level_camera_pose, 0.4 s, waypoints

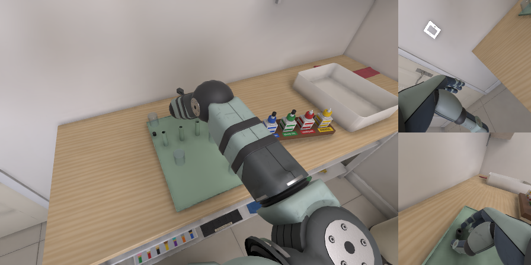R 8 577 650, -23 82 53, 92 0 39, 18, tips 13 18 104, 13 61 105, 5 37 62, -8 34 56. L -493 395 82, 0 100 0, 54 0 -84, 81, tips 13 10 103, 18 -89 104, 3 -89 105, -11 -90 102. Base. Head -33 48. Camera 599, 0 75 66, 100 0 0
R502644412477582553592500539018t500500500i500500500m500500500r500500500 L377599271500600500554500416081t500500500i500500500m500500500r500500500 B500500500 E500500

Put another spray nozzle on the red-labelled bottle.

R502644412477581553593501538011t500505500i500495500
